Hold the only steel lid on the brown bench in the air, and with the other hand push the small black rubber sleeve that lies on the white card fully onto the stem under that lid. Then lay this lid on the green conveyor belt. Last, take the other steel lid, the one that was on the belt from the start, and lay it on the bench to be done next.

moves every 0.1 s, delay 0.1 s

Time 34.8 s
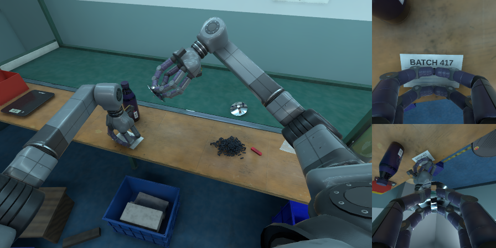C544 R477595387429560465551511415004t522488675i522511674m478512674r478490674e584593332 L432665384501600501589500454001t522510656i522490656m478491656r478508656e416589279

Lt500507500i500492500m500491500r500509500
Li500492500m500490500r500510500
Li500493500m500491500r500509500
Lm500494500r500503500
Lm500497501r500500501
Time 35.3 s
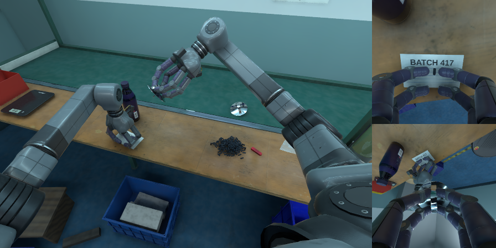C544 R477595387429560465551511415004t522488675i522511674m478512674r478490674e584593332 L432665384501600501589500454018t522517656i522480656m478480655r478519655e416589279

hold
Li500501500m500500501
Lt500498499i500502499m500501499r500498499
Lt500496498i500505498m500505498r500495498
Lt500494497i500508496m500508496r500492496e502503500
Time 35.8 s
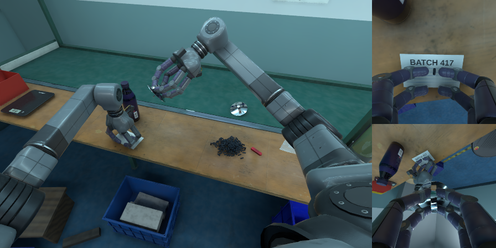C544 R477595387429560465551511415004t522488675i522511674m478512674r478490674e584593331 L432665384501600501589500454015t522516655i522482655m478481655r478516655e416589279

L500498499i500507497m500507497
L499497497t500504502i500498502m500499502r500504502
L498498497
L499499498i500496503
hold
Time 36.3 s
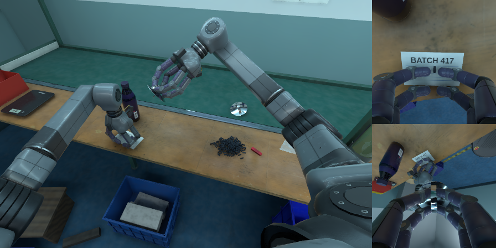C544 R477595387429560465551511415004t522488675i522511674m478512674r478490674e584593332 L431664383501600501589500454014t522517656i522483655m478483655r478516655e415590278

L500500500t501497500i500501500m500501500r500499500
Lt501494500i500505500m500505500r500495500
hold
Lt500496500i500505500m500505500r500495500
Lt500497500i500505500m500505500r500495500
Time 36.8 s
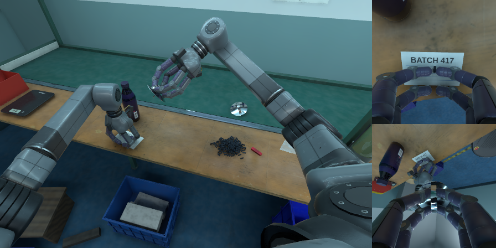C544 R477595387429560465551511415004t522488675i522511674m478512674r478490674e584593331 L431664383501600501589500454006t523512656i522487656m478487656r478513656e415590278

Lt500497500i500505500m500505500r500495500
Lt500496500i500505500m500505500r500495500
Lt500500499i500501500m500501500r500499500
Lt500498498i500505497m500504497r500496497
Lt500497498i500506497m500505497r500495497
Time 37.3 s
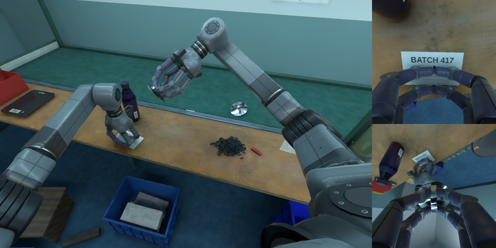C544 R477595387429560465551511415004t522488675i522511674m478512674r478490674e584593332 L431664383501600501589500454000t523509656i522491656m478492656r478508656e415590278

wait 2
Li500505497
Lt500499499i500502499m500502499r500498499
Lt500501500i500499500m500499500r500501500
Lt500502500i500498500m500498500r500502500
Lt500503500i500496500m500497500r500503500
Lt500505500i500495500m500496500r500504500
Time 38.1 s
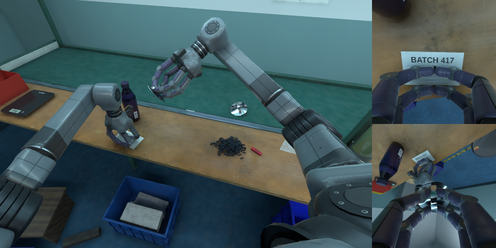C544 R477595387429560465551511415004t522488675i522511674m478512674r478490674e584593331 L431664383501600501589500454002t522511656i522489656m478490655r478510656e415590278

Lt500508501i500493500m500493500r500507500
Lt500508501m500494500r500506500
Lt500506500
Lt500504500r500502500
hold
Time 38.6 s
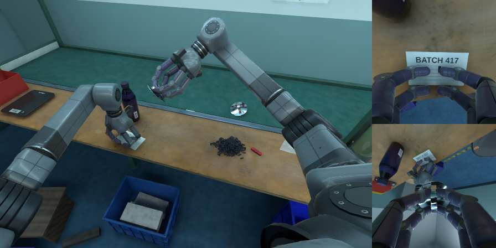C544 R477595387429560465551511415004t522488675i522511674m478512674r478490674e584593331 L431664383501600501589500454018t522520656i522483656m478483656r478516656e415590278

hold
Lt499500501
Lt499499501
Lt499498501
hold
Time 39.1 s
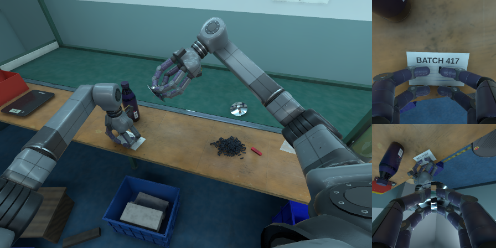C544 R477595387429560465551511415004t522488675i522511674m478512674r478490674e584593331 L431664383501600501589500454018t522520656i522483656m478483656r478517656e415590278

hold
Lt500499500
L500500500
L500498500
L500496500
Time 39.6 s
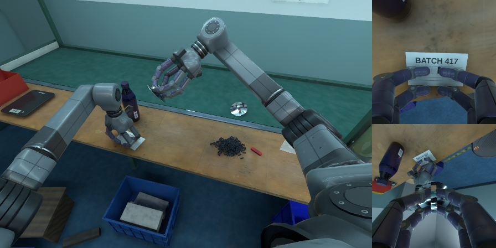C544 R477595387429560465551511415004t522488675i522511674m478512674r478490674e584593331 L431664383501600501589500454016t521518656i522483656m478483656r478517656e415590278

L500494500
L500495499t501499500
hold
hold
hold
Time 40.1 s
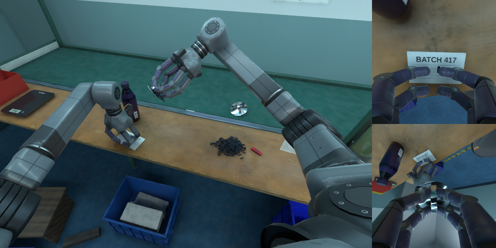C544 R477595387429560465551511415004t522488675i522511674m478512674r478490674e584593332 L431662383501600501589500454015t522517656i522483656m478483656r478517656e414590278

hold
L500502501497500502500t500501500
L500505501494500503500
L501505501495500503500
L500505500
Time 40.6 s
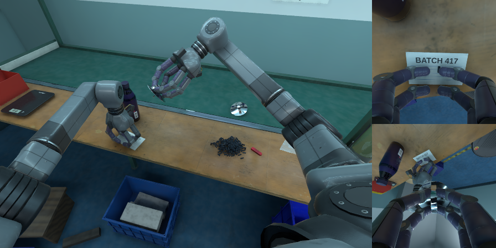C544 R477595387429560465551511415004t522488675i522511674m478512674r478490674e584593331 L431664383498600495589499454016t522518655i522483656m478483656r478517656e421586282

L499504499
L499505499
L499505499
L499505499
Lt500502503
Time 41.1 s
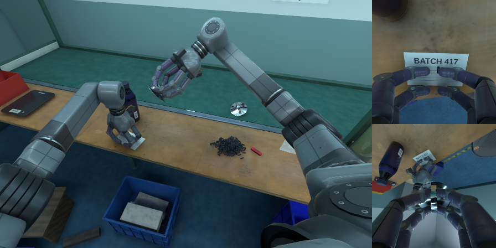C544 R477595387429560465551511415004t522488675i522511674m478512674r478490674e584593332 L431665384498600495589500453015t522517654i522483656m478483656r478517656e421586282

L498505499
Lt500503504
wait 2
L499505499499500505500t500503505
L499505499500500509500t500504505
L499506499500500511500
L499508500499499511500t499505505
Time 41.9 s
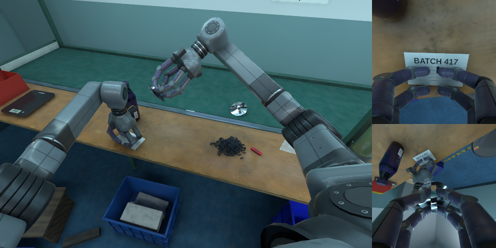C544 R477595387428560465551511415004t522488675i522511674m478512674r478490674e584593332 L431664384490599497588507453014t522516654i522483656m478483656r478517656e421586282

L499510500t499505506
L498512499t500506507
L497513499
L497514499t500508508
L497514499498500502500t500508509
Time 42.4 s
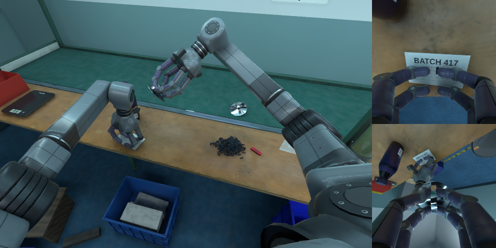C544 R477595387428560465551511415004t522488675i522511674m478512674r478490674e584594332 L432664384484599497587513453013t522515653i522483656m478483656r478517656e422586283

Lt500509510
Lt500510510
Lt500511511
hold
L499513498t500512512
L501514497t500513512
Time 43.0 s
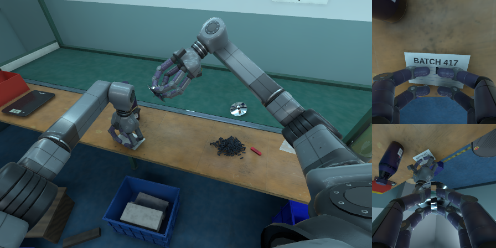C544 R477595387428560465551511415004t522488675i522511674m478512674r478490674e584594332 L431664384483599498587514453013t522515653i522483656m478483656r478517656e422586283

Ri499492498 L503514496t500514513
L504513496t500516513
L504513495t500517513
L505514495t500519513
L506514494t500520513
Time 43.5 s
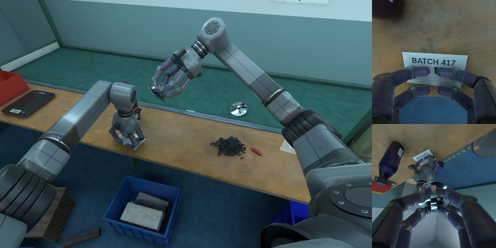C544 R477595387429560465551511415004t522488675i522511675m478512674r478490674e584593332 L433664383483599498588514454011t522513654i522483656m478483656r478517656e421587282

L507513493t500521513
Lt500522514
Lt500523513
L502514496t499524513
Lt499524513
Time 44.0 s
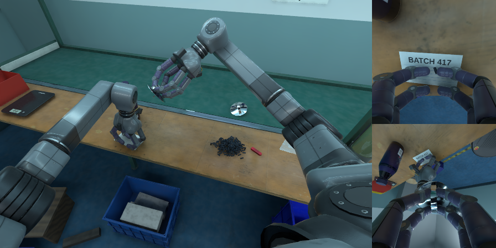C544 R477595387428560465551511415004t522488675i522511675m478512674r478490674e584593332 L435664382484599498588513454013t522515655i522483656m478483656r478517656e420588282

L502515496t499524512
Lt500524512
Lt500524512
hold
Lt500523511
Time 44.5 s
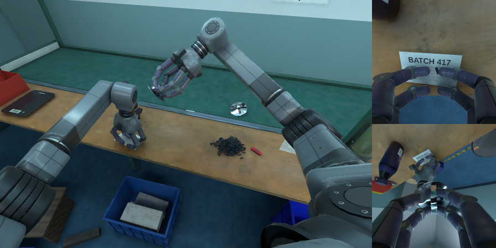C544 R477595387429561465551511415004t522488675i522511675m478512674r478490674e584594332 L435664383484599498588513454016t522518656i522483656m478483656r478517656e420588282

hold
L501515497t500522511
L501512497
L501510497498501502500
L500508498498501500500t500519510
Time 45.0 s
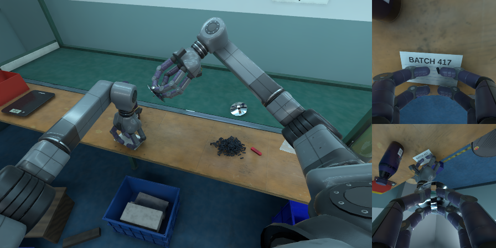C544 R477595387429560465551511415004t522488675i522511675m478512674r478490674e584593332 L435663382484599497588513454019t522521657i522483656m478483656r478517656e420588282

L499507498498500497500t500516509
L500506498499500495500t500513507
L501505497500501494500t500510506
L500505498500501493500t500507504
L500505498500501494500t500504503
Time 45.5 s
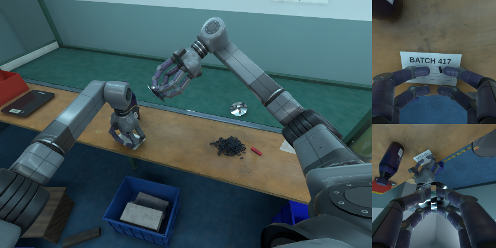C544 R477595387429560465551511415004t522488675i522511675m478512674r478490674e584593332 L435663382493600498589505454026t522528661i522483656m478483656r478517656e418589280

Lt500501501
Lt500499500
L500503499499500501500t500497500
Lt500495499
Lt500494498
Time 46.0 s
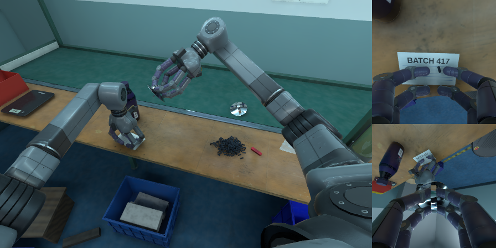C544 R477595387429560465551511415004t522488675i522511675m478512674r478490674e584593332 L435663382499600498589500454024t522526660i522483656m478483656r478517656e416590279

L499502499t500494498
L502501498t500496498
L504500497t500497498
L505499497t500498498
L504498497500499500500
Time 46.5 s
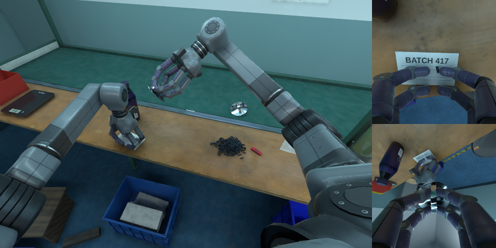C544 R477595387429560465551511415004t522488675i522511675m478512674r478490674e584593331 L436664381498600498589501453016t522518657i522483656m478483656r478517656e416590278

L503497498500496500500
L502496498500493500500
L503497497501489499500
L504500496501485499500
L503502496501485500500
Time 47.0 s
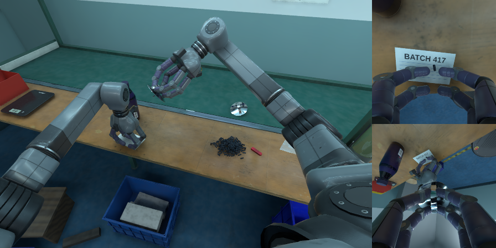C544 R477595387429560465551511415004t522488675i522511675m478512674r478490674e584593331 L438662379499600499594500466016t522518656i522483656m478483656r478517656e414592277

L502502497501488500500e499508496
L501502498500493499500
hold
L500500500500500500500
hold
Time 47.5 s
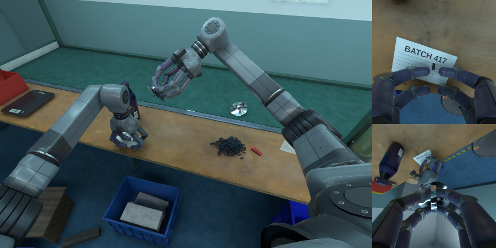C544 R477595387429560465551511415004t522488675i522511675m478512674r478490674e584593331 L439663378500600499598500481016t522518656i522483656m478483656r478517656e414594276

hold
L499501500
Ri499492496m499494498 L499502500501501500500
L499503500
L499504500
L500503500
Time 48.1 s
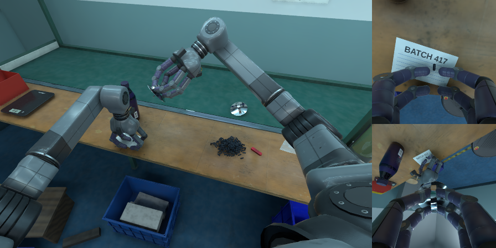C544 R477595387429560465551511415004t522488675i522511674m478511674r478489674e584593331 L438664379500600500598500480016t522518656i522483656m478483656r478517656e414594275

L501502500
hold
hold
Lt500495500i500505500m500505500r500495500
hold
Lt500496500i500505500r500495500
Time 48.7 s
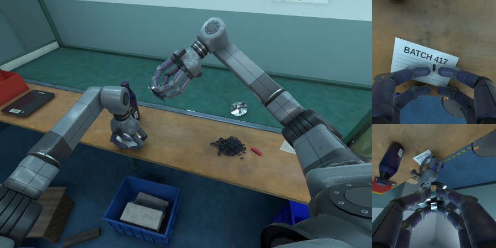C544 R477595387429560465551511415004t522488675i522511674m478511674r478489674e584593332 L439665379500600500598500480008t522513656i522486656m478486656r478514656e414595275

Lt500497500i500505500m500505500r500495500
Lt500497500i500505500r500495500
Lt500497500i500505500m500505500r500495500
Lt500496500i500504500m500504500r500496500
Lt500500499i500502499m500502499r500498499
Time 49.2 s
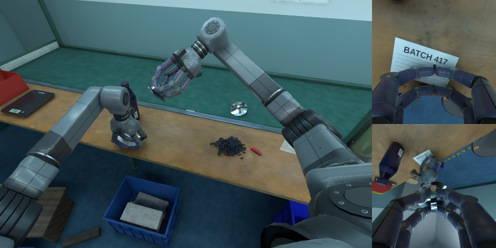C544 R477595387429560465551511415004t522488675i522511674m478511674r478489674e584593332 L439665379500600500598500480000t522509656i522491656m478492656r478508656e414595275

Lt500499498i500504497m500504497r500496497
hold
L500501500t500497499i500505498m500505497r500495497
Lt500496499i500506498m500506497r500494497
hold
